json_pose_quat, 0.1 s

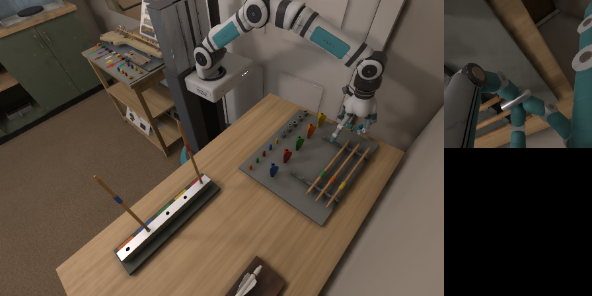R 757 48 52, 12 -5 -99, 99 -4 12, 11, tips 0 -13 133, 102 -33 139, 8 11 132, -8 11 132, -101 -33 138. Base. Camera 837 -693 718, -49 42 -76, 74 66 -11
{"arm": {"position": [0.757, 0.048, 0.052], "rotation": [0.059, 0.720, 0.691, 0.028], "gripper": 0.011, "thumb": [0.000, -0.013, 0.133], "index": [0.102, -0.033, 0.139], "middle": [0.008, 0.011, 0.132], "ring": [-0.008, 0.011, 0.132], "little": [-0.101, -0.033, 0.138]}, "base": [0.000, 0.000, 0.000]}

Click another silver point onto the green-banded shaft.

{"arm": {"position": [0.769, 0.053, 0.031], "rotation": [0.060, 0.720, 0.690, 0.038], "gripper": 0.008, "thumb": [0.000, -0.011, 0.131], "index": [0.107, -0.034, 0.134], "middle": [0.007, 0.010, 0.131], "ring": [-0.007, 0.010, 0.131], "little": [-0.102, -0.033, 0.138]}, "base": [0.000, 0.000, 0.001]}
